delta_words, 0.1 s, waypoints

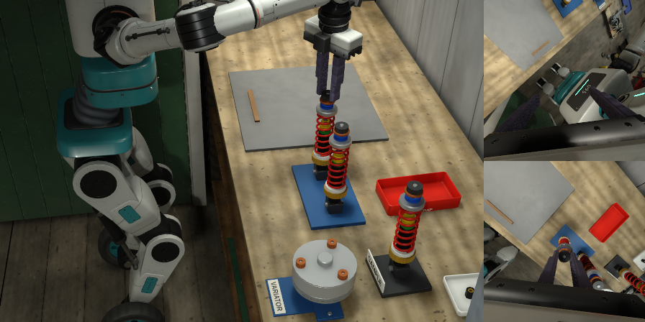R 191 863 1343, 0 100 0, 67 0 -74, 29. L -125 657 1784, -22 91 -36, -36 -42 -83, 128. Base. Camera 1124, 0 62 78, 100 1 0

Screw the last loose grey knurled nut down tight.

R right 1 near 1 ccw 1 open 13 L right 0 tipaway 0 B500500500
